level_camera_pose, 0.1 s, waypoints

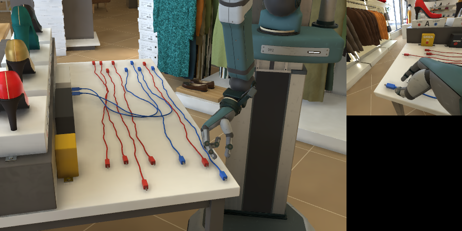R 142 579 1040, 17 74 -65, -98 7 -18, 11, tips 16 28 124, 16 65 125, 6 44 74. Base. Camera 628, 1 41 91, 100 -2 0
R536645510517574435402507482011t500500500i500500500m500500500 B500500500

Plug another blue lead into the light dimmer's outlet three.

R536646509517573434402507482011 B500500501
